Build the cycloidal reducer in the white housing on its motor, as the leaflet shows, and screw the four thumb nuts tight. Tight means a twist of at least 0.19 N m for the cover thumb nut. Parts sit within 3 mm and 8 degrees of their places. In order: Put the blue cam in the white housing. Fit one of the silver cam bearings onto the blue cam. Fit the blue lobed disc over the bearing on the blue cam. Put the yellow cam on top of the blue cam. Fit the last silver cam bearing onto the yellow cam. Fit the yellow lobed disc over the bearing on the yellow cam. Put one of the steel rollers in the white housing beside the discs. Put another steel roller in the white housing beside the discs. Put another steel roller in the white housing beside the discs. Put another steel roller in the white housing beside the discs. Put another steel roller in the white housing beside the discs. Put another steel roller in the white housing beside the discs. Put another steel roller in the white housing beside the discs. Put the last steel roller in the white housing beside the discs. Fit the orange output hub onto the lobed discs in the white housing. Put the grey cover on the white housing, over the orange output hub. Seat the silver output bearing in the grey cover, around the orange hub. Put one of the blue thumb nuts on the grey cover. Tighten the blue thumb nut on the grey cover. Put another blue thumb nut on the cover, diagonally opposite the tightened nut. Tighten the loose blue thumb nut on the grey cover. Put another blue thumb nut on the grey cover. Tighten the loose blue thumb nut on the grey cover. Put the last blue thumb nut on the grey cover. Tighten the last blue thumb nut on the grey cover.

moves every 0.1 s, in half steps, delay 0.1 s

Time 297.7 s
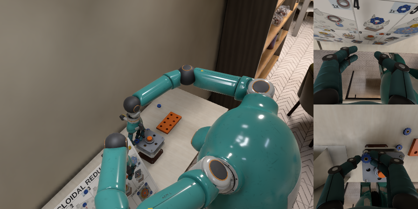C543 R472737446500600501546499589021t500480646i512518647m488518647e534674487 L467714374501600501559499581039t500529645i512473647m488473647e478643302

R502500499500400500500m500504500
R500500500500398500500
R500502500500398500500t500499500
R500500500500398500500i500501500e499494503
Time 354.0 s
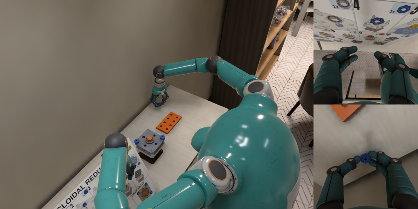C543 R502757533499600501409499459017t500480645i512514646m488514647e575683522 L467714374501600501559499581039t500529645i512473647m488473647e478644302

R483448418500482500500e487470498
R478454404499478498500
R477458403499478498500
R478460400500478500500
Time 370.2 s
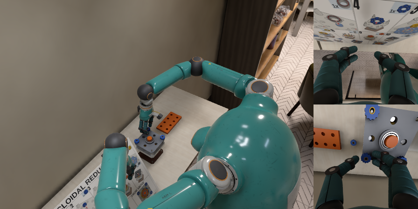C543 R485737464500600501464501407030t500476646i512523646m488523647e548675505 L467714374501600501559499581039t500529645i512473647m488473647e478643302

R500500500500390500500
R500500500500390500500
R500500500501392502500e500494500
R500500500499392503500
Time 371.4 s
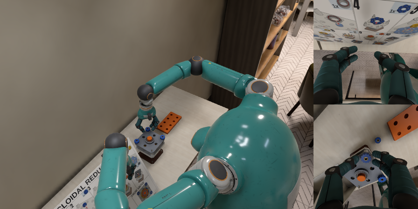C543 R485737464499600501589500545030t500476646i512523646m488523647e547674505 L467714374501600501559499581039t500529645i512473647m488473647e478643302

R500500500500496500500
hold
R500500500
hold
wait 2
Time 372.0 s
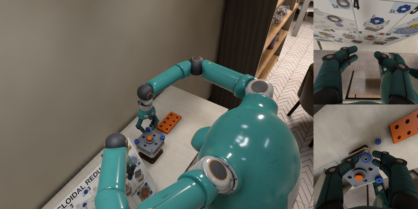C543 R485737464500600501587500549030t500476646i512523646m488523647e547674505 L467714374501600501559499581039t500529645i512473647m488473647e478643302

R500502500
hold
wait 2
R499500498500502500500t500507499i500495500m500494499
hold
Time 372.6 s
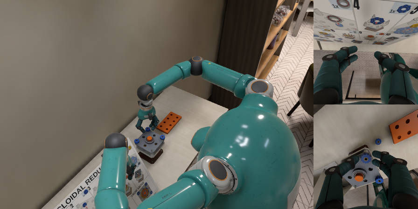C543 R485737464500600501587500549030t500476646i512523646m488523647e547675505 L467714374501600501559499581039t500529645i512473647m488473647e478643302

R500500500500504500500m500495500
R500500500500506500500t500505500i500495500m500496500
R501500502500510500500t500499500i500495500m500496500
R501500502500518500500t500499500i500500501m500495500
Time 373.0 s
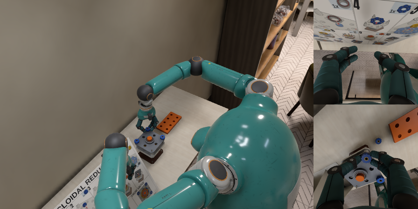C543 R485737464500600501590500544018t500481646i512517647m488517647e547675505 L467714374501600501559499581039t500529645i512473647m488473647e478643302

R500500500500542500500t500503499i500499500m500499500e500494500
R500500500500568500500t500509498i500497499m500497499
R498500501500588500500t500511496i500494497m500497498
R501500502499600498500t500509497m500496498
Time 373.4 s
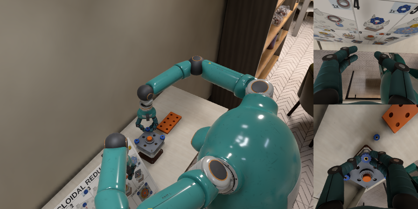C543 R485737464499600501600501499017t500482646i512517647m488516647e547674505 L467714374501600501559498581039t500529645i512473647m488473647e478643302

R501500502499604498500t500509497i500494498m500495498
R503500501500604500500e500496500
R503500501502604499500t500510497i500493498
R503500501499606498500t500511496m500494498
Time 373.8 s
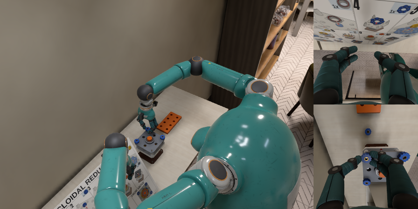C543 R485737464499600501570502429016t500483646i512517647m488516646e547674505 L467714374501600501559499581039t500529645i512473647m488473647e478643302

R502500499499606498500i500492497
R503500498500604500500
R503500498500604500500m500493497e501498502
R503498498499606498500
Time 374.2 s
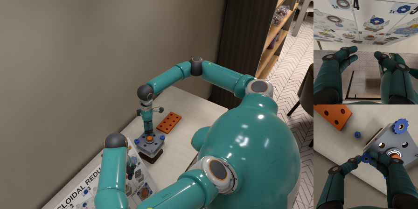C543 R485737465499600501509501400016t500483646i512516646m488515646e547675505 L467714374501600501559499581039t500529645i512473647m488473647e478643302

R502498496499606498500
R502500496499604498500
R502498496500604500500
R500498496500604500500e500498500
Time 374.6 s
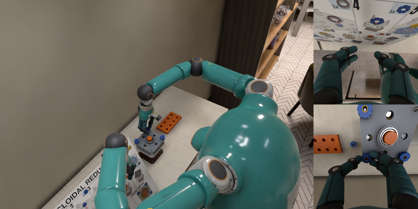C543 R486737465500600502428501431016t500483646i512516646m488515646e548676505 L467714374501600501559499581039t500529645i512473647m488473647e478643302

R500498496498604501500
R500498496498606501500
R500498496500606500500
R498498497500604500500e499498498
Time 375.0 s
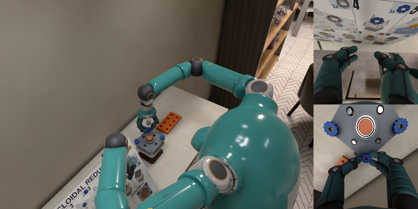C543 R486737464500600501400500503016t500483646i512516646m488515646e548677505 L467714374501600501559499581039t500529645i512473647m488473647e478643302

R498498497500604500500
R498498497500606500500
R496498498498606501500
R496498498498604501500
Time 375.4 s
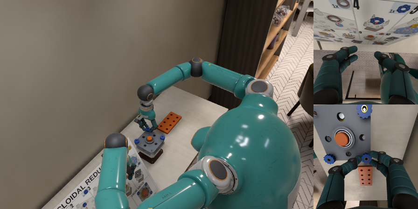C543 R486737464500600501432499573016t500483646i512516646m488515646e548677505 L467714374501600501559499581039t500529645i512473647m488473647e478643302

R497498499500604500500e500498500
R497498499500606500500
R497498499500606500500
R497498499500604500500
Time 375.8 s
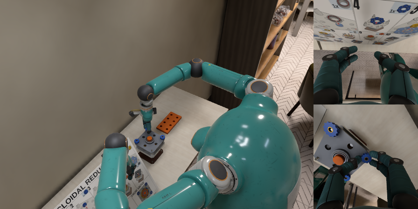C543 R486737464500600501504499600016t500483646i512517646m488515646e548678505 L467714374501600501559499581039t500529645i512473647m488473647e478643302

R498498501500604500500
R498498501500598500500e499498498
R498498501502562499500
R498498501500522500500t500510496i500494498m500495499
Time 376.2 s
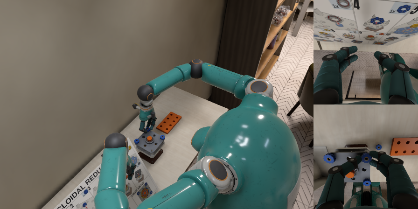C543 R485737464500600501563499577016t500483646i512517646m488515646e547678505 L467714374501600501559498581039t500529645i512473647m488473647e478643302

R498498501500504500500t500509497m500496499
hold
Rt500507498i500495499m500496499
R501498502500498500500t500502499i500498499m500498499
R501498502500494500500t500499500i500501500m500501500
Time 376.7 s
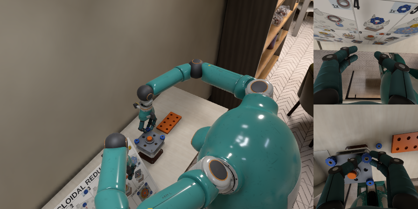C543 R485737464500600501565499576017t500483646i512517647m488516647e547678505 L467714374501600501559499581039t500529645i512473647m488473647e478643302

R501500502500480500500t500498500i500502500m500502500
R500500500500462500500t500497500i500503500m500504500
R500500500500432500500t500496500i500504500m500505500
R500500500500404500500t500495500i500504500m500505500
